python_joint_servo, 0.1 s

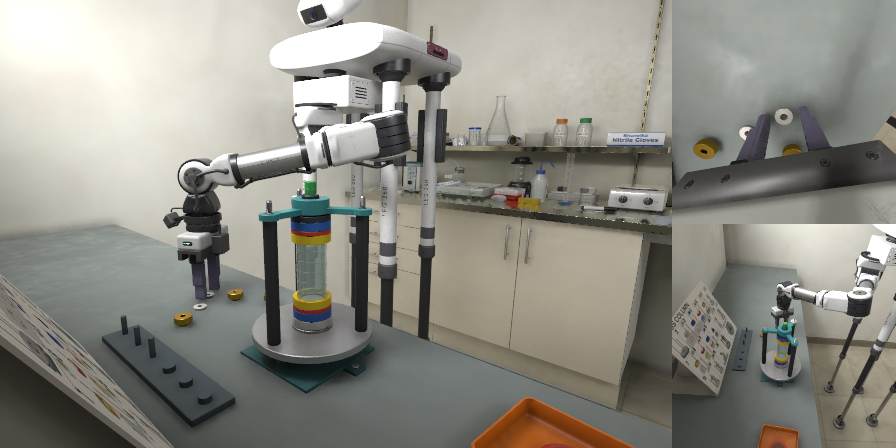R joints -68 94 101 118 92 78 13, 664 74 17, 0 0 -100, -89 -45 0, 40. Torso joints 677. Base. Camera 1073 735 302, -76 -62 -20, -63 78 0
arm.servo_j([-1.184, 1.638, 1.765, 2.054, 1.603, 1.364, 0.235])
arm.gripper.move(0.040)
torso.move(0.677)
base.move(0.000, 0.000, 0.000)

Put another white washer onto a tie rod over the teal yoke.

arm.servo_j([-1.182, 1.632, 1.774, 2.052, 1.612, 1.358, 0.234])
